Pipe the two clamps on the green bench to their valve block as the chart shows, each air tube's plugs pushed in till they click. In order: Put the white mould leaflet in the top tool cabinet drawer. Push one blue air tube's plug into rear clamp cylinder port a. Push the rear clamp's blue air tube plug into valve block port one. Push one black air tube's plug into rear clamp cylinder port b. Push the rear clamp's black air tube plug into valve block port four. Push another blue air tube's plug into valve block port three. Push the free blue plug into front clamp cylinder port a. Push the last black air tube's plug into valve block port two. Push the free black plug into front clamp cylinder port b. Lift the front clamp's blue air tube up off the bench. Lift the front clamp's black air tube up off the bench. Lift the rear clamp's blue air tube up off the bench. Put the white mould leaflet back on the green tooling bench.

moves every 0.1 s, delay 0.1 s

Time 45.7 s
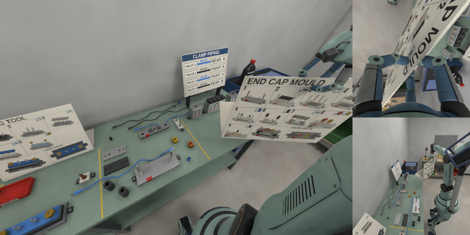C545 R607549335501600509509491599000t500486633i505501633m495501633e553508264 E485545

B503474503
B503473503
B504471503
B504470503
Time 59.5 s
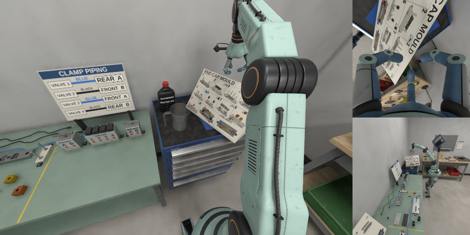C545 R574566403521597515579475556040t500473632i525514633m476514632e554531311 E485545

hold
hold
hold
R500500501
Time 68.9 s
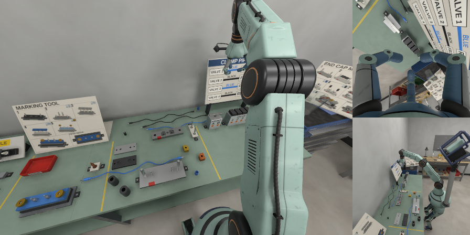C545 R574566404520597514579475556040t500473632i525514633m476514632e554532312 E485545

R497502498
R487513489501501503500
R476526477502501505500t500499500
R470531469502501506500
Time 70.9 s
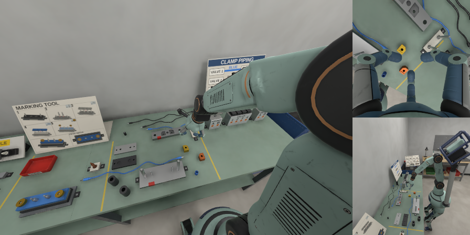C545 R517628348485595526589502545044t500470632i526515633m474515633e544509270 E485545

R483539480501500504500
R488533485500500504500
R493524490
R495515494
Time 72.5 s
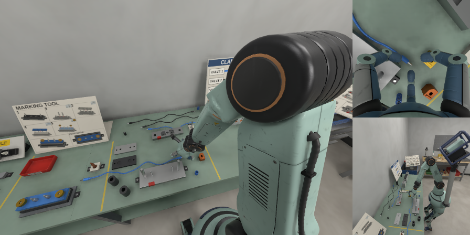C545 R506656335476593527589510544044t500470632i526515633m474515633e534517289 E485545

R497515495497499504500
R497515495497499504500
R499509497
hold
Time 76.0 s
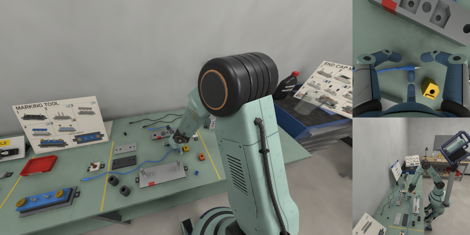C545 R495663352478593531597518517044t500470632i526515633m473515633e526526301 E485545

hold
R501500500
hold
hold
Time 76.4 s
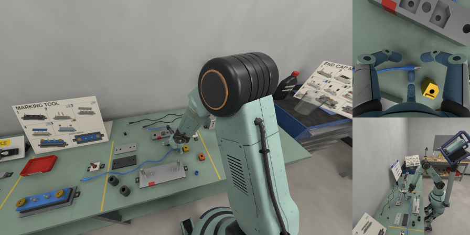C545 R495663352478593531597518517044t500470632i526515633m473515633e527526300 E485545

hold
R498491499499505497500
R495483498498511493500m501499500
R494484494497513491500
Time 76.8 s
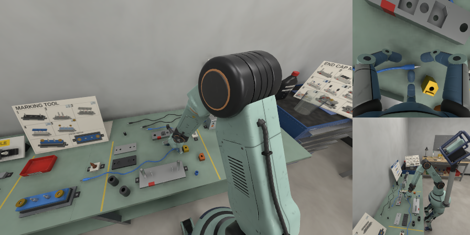C545 R495660352485594530599513509044t500470632i526515633m473515633e526524297 E485545

R495489492498513489500t500501500i499500500
R496493491499514488500t500504499i496498498m504498498
R495495491500514488500t500503500i498499500m502499500
R495497490501514488500t500505499i494496497m507496497
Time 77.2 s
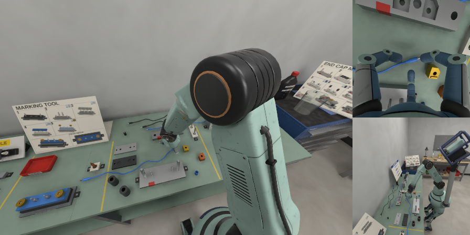C545 R494656348507595529599497489039t500473632i523514632m476514632e520523293 E485545

R495497490503513487500t500501501i499499501m501499501
R495497490505512487500t500504499i494497498m506497498
R496497490506512487500t500498501i501501502m499501501
R496498490508512487500t500503499i496497498m505497498
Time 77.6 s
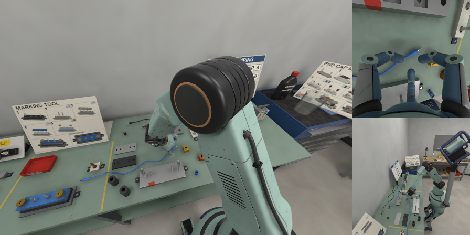C545 R493655344527591532594482472031t500476632i520512631m480512631e514526292 E485545

R497499492508510488500t500499501i502501501m498501501
R498501496505506493500i502501501
R500502499
hold
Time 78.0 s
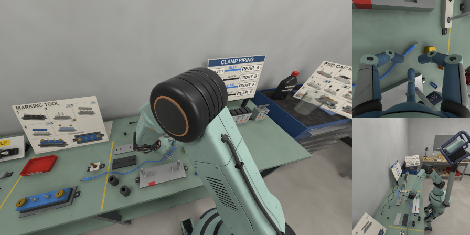C545 R492654342543583535587472459033t500475632i521512632m479512632e505530291 E485545

hold
hold
R505508505t500501500
R509515510500499499500t500503499i497498499m503499499
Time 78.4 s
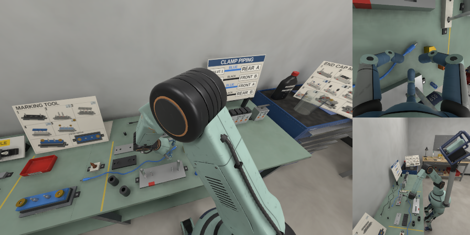C545 R493656343543583536587472459034t500475633i522513632m479512632e505531293 E485545

R509518511t500504500i496498500m503498500
R507517510500499500500t500502499i497498498m503498499
R505514505t500502501i498499501m502499501
R502511501t500502499i497498499m503498499
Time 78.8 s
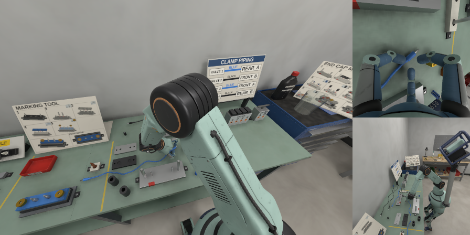C545 R496663346543583536587472460027t500478632i518511631m481511632e504535297 E485545

R500508500t500499501i501501501m499500501
R500505500t500502499i496498498m504498498
R500502500t500499501i501501501m499501501
R500501500
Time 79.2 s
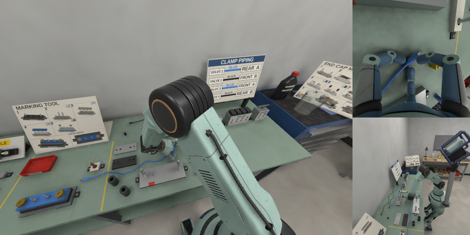C545 R496665346543583536587472460024t500480632i517510632m483510632e503537298 E485545

Ri502501501
hold
hold
R500502500
R500503500
R500500500
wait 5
R500502500
R500503500
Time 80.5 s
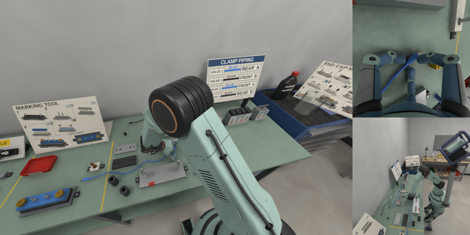C545 R496665346543583536587472460026t500479632i518511632m482511633e503537298 E485545

R500504500
R501506500t500505500i496498500m504497500
R501506500
R501506500i496497500
Rt500503501i496497500m503496500
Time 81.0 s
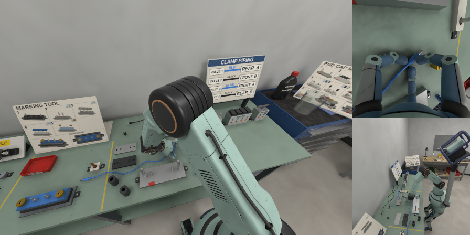C545 R496666347542583536588473460018t500484632i515509632m486510632e502537299 E485545

Rt500503501i496497500m503496500
Rt500503501i496498500
Rt500504500i500501500m503496500
Rt500504500m503497500
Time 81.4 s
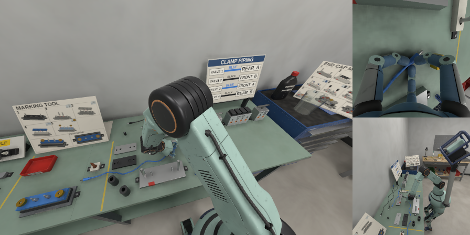C545 R496666347543583536588472460011t500488632i513508632m490507632e502537299 E485545

Rt500499500i501500500
Rt500500499i499498500m500498500
Rt500503498i495496497m503496497
Rt500503499i495497498
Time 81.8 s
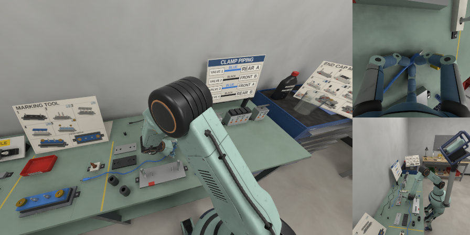C545 R496666346543583536587472460010t500488632i514508632m491507632e502537299 E485545

hold
R501505501t500503498i495497498m504496497
hold
Ri497498499m503496497
hold
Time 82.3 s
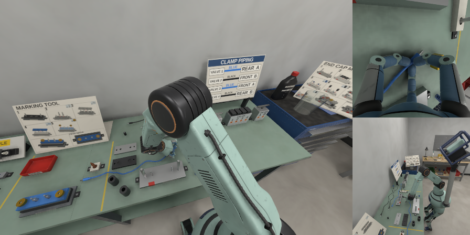C545 R496666347543583536587472460008t500489632i512507630m491507632e502537299 E485545

R501499500
R502493500i497498499m504496496
R501484500t500504498i496498499m505495496
R500478500m506495496
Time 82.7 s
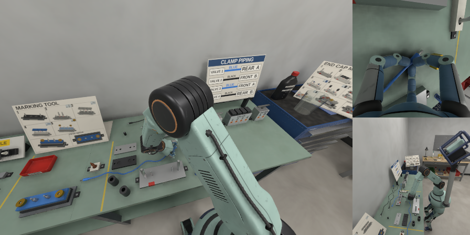C545 R497664346543583536587472460007t500489632i510506630m491507632e504535297 E485545

R500485500t500505497i496498498m507495495
R500494500m507494495
Rt500506497
hold
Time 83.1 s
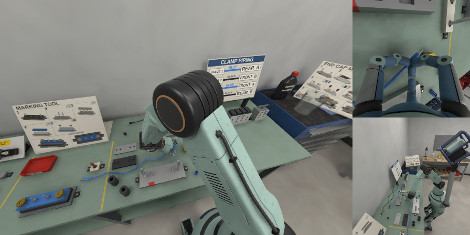C545 R496659346543583536587472460005t500489632i508505629m491507633e505533295 E485545

hold
Ri498499500m507494494
R509495499500497501500t500504498i501500502m505495496
R528482496498492503500i500500502
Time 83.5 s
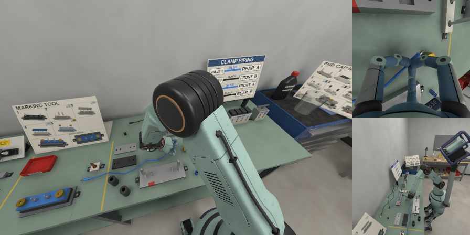C545 R496659346543583536587472460003t500490632i506504628m492507633e505533295 E485545

R545472494497490505500t500505497i499499501m507494495
R552472495498490505500t500506496i498499500m508493494
R552478499498491505500i498499499
R553485503498494504500t500507496
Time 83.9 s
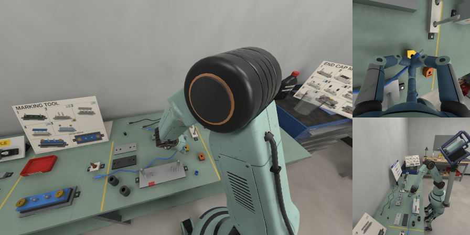C545 R512649345533586539593477473003t500490633i506503629m492507633e522520288 E485545

R555491507499496503500i498499499
R556496511499497503500i497498499m509493493
R556498512499498502500
R556500513499499502500t500507495m509492492
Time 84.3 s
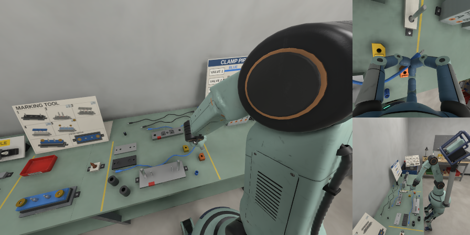C545 R538645348523589539597483481002t500490633i506504629m492507634e540513283 E485545

R556500513500499502500t500508494i496498497m511491491
R556500513501498502500t500509494i495497497m512491490
R556499513501498502500t500510493
R556499512501497501500
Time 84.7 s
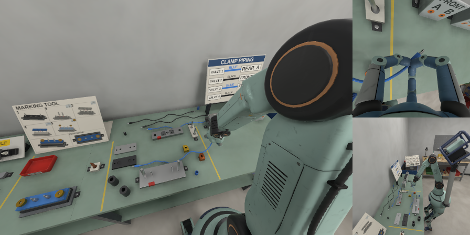C545 R562645353518590539598487484002t500491633i505503629m492507634e549514285 E485545

R555500512502496501500t500509494m511491491
R553499512502496501500t500510493i495497496m512490489
R551499512502495500500t500508494i496497498m511491491
R552499512503494500500t500507495i497498499m509492492
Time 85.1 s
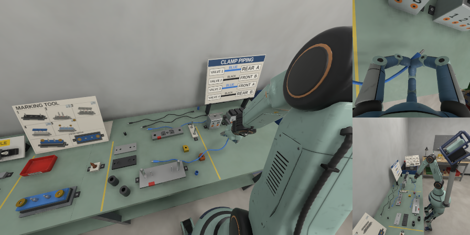C545 R585645359513590542599490490002t500491633i505503629m492507634e560516289 E485545

R555500512504493500500
R556501513504491499500m510492492
R555502514504490498500
R555503516504488498500
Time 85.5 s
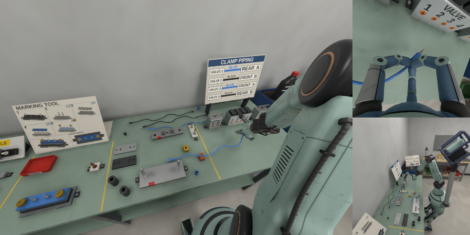C545 R606646364508588547600491499002t500491634i505503629m492507634e570520293 E485545

R554505517504486498500
R553508518505485497500
R552509519505484496500t500508495i497498498
R549510520505483495500t500509494i496497497m511491491
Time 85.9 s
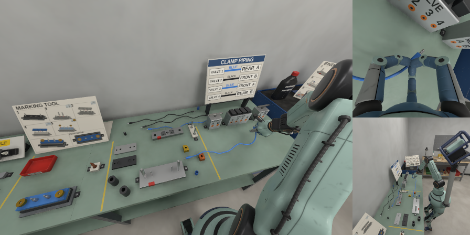C545 R631649372499584554597487522002t500491634i505503629m492507634e590533300 E485545

R547512521505482495500t500508495i497498498m510492492
R543512521505482494500t500509494i496497497m511491491
R541512520505482493500t500510493i495497496m512490489
R539512520505483492500i494496496m513490489
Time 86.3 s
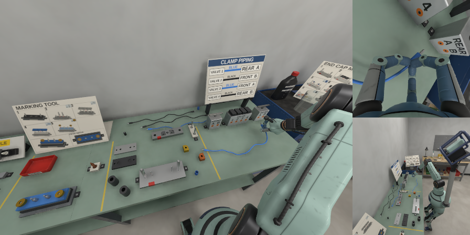C545 R649653380491581558588479543002t500491634i505503629m492507634e602545303 E485545

R532510517504486493500
R518506511503492496500
R505501505
Rt500508495i497498498m510492492
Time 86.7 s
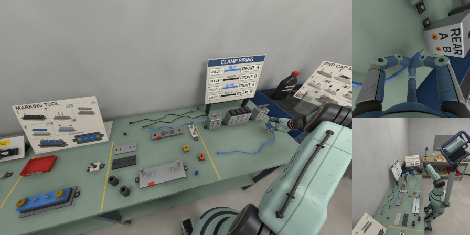C545 R662657387485579560575470559001t500491634i505503629m492507634e612561305 E485545

hold
hold
R497500511498500499500
R493500520495501498500
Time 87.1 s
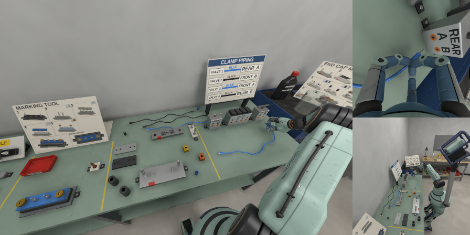C545 R662657388486578560575469558002t500491634i505503630m492507635e612560306 E485545

R491500525493501498500
R492500523494501499500
R495500517496500499500
R498501510
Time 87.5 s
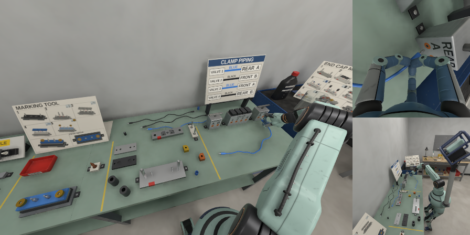C545 R658657397488584553575473560002t500491634i505504630m492507635e609565312 E485545

R499501507
R500501505
R501502504
R501502504
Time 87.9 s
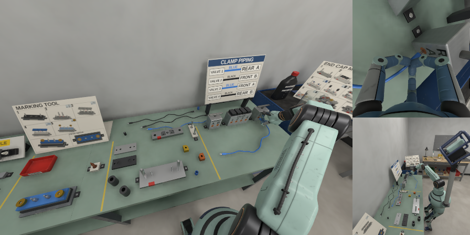C545 R658658400488584552575473561002t500491634i505504630m492507635e609567313 E485545

hold
Rt500509493i495497497m511491490
Rt500510493m512490489
Rt500510492i494496495m513490488
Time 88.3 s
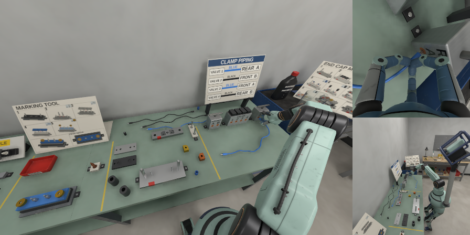C545 R658658401488584552575473561001t500491634i505503629m492507635e609568313 E485545

R499500502501500500500t500511492i493495495m514489488
R498499504504500501500t500512491i492495494m515489487
R498498506507500502500
R498499507510500502500
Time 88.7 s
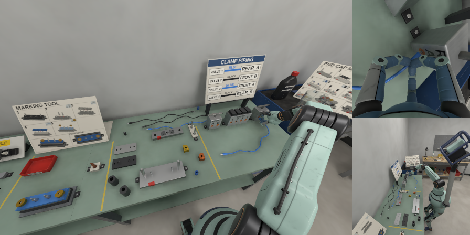C545 R658658402487581557575471559001t500491634i505503629m492507635e609568313 E485545

R498499507512500503500
R497498509511500503500
R497499511509500502500
R497499512
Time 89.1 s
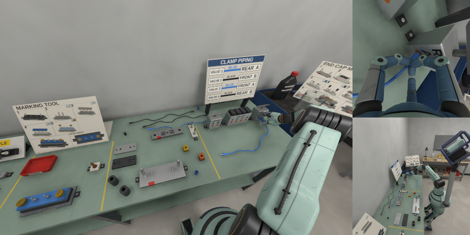C545 R657658404485572568577465554001t500490634i505503629m491507635e611568312 E485545

R497499511
R497499511
hold
R498500507
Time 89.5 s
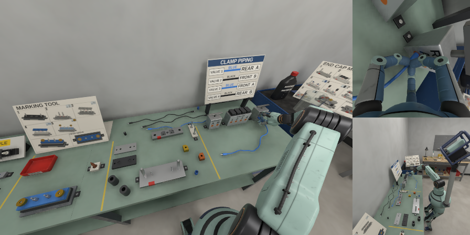C545 R657657405484571569577465554002t500489634i504502629m491506634e611569313 E485545

R499500503
R499500501
R500500499
hold
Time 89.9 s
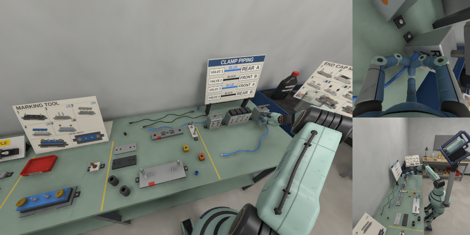C545 R657658403485571569577465554001t500490634i505503629m491506635e611568311 E485545

R500499500
Rt500512492i494496495m515490488
Rt500510493i496497497m512491490
hold
Rt500506494i499499498m508494492
Rt500498497i506503501m500498496
Rt500492498i510506502m494502497
Rt500491499i510506503m493503498
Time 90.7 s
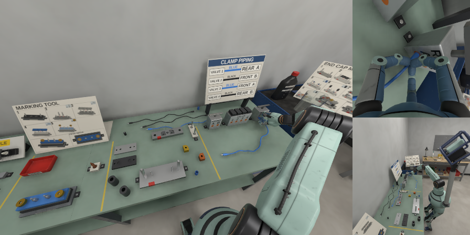C545 R657657403484571569577465554004t500489633i507504630m491507634e611568311 E485545

Rm493503499
Rt500497500m496502500
Rm499500501
Rt500501500m500500501
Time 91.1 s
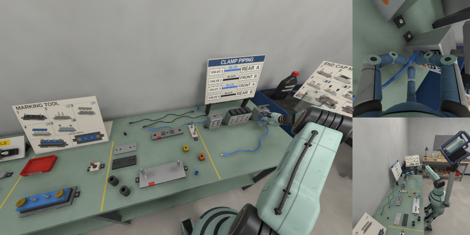C545 R658657403484571569577465554020t500482633i515509632m484509633e611568311 E485545

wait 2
R501498495t500497500i504502500m498501500
R502493488t500495500i506503500m496502500
R502485479499499500500i505502500
R499480473498497499500t500497500i503502500m496502500
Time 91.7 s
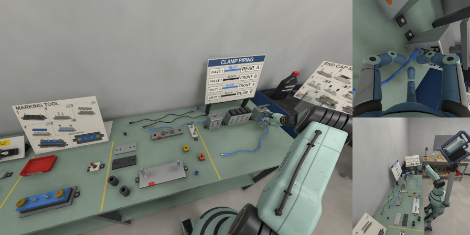C545 R658654398484571569576465554028t500478633i520511632m481511633e611563308 E485545

R489480472495493498500i501501500m498501500
R477484475492489497500t500498500i501501500m498501500
R469488476491486497500
R466491477491484497500m499501500
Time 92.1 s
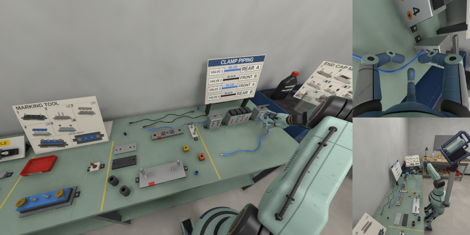C545 R650647387478577560566467567032t500476633i521512632m479512633e606550304 E485545

R463493476491483497500t500499500
R462495474493482497500
R460497473494482497500
R459498473495482497500
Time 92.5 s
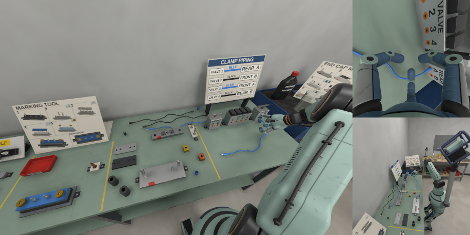C545 R633645375469584545546471584034t500475633i521512633m479513633e599541302 E485545

R457499472496481498500
R458500471497480499500
R459502471497480499500
R459503472498480499500
